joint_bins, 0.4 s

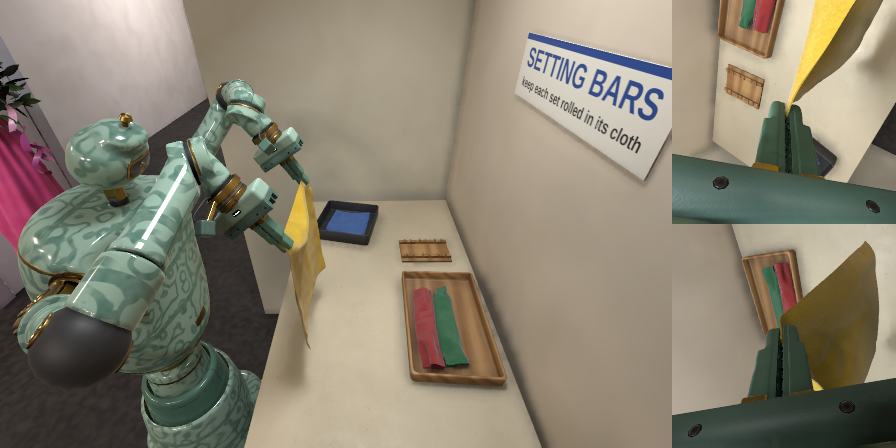R joints 130 34 -78 113 132 -124 32, 473 -125 406, 61 0 -79, -79 1 -61, 2. L joints 153 34 -106 108 -103 98 -50, 473 132 405, 52 0 -86, -86 0 -52, 2. Torso joints 301. Base. Camera 616 -607 786, -8 82 -57, 100 5 -5

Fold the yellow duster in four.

155 132 108 136 128 150 122 0 128 133 141 137 118 140 131 0 99 128 128 128
